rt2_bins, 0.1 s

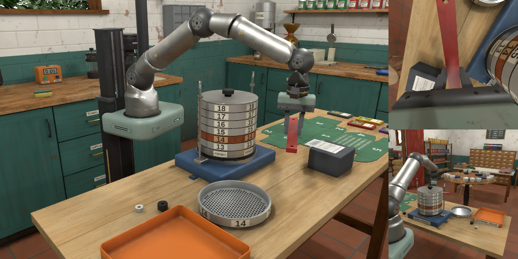R 698 -9 156, -1 0 -100, -96 -26 1, 29. Base. Camera 961 -1010 512, -51 79 -34, 84 54 0

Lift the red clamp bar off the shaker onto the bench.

0 128 128 106 128 128 128 210 128 128 128
